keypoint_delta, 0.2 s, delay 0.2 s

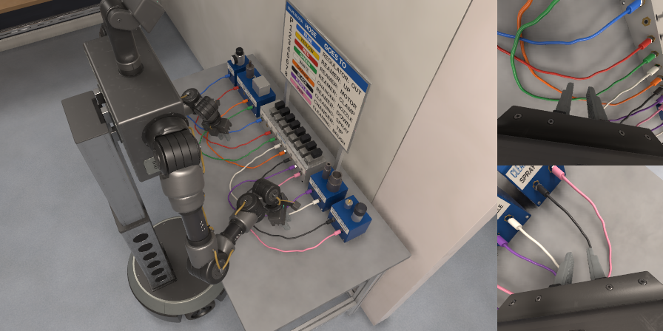R 144 1347 692, 40 91 -11, -16 -4 -99, 25. L -102 1345 1099, 29 95 8, 89 -24 -38, 25. Base. Camera 1437, 0 82 58, 100 0 0

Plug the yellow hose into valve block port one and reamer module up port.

R432504514500501469477500476 L415503541479506534472499512 B500500500
